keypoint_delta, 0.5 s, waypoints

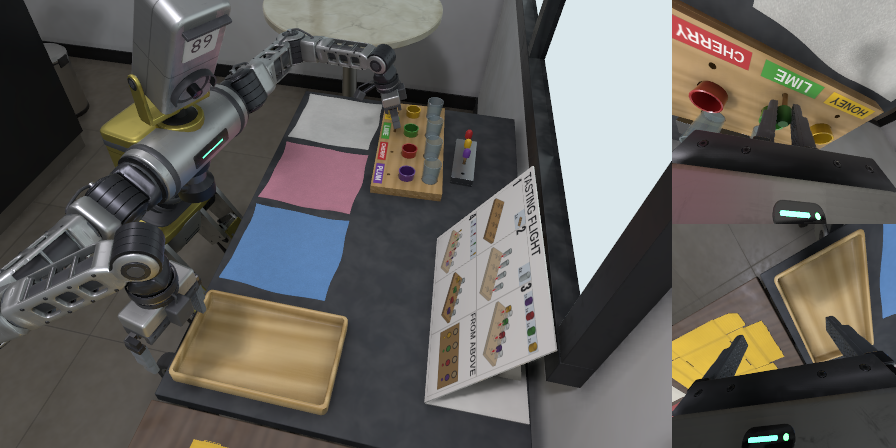R -248 683 391, 0 100 0, 43 0 90, 110. L 190 824 1188, 29 96 2, -4 0 100, 19. Base. Camera 1665, 1 73 68, 100 -1 0

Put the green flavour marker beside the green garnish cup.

R500500500 L500503500501500481499500518 B500500500
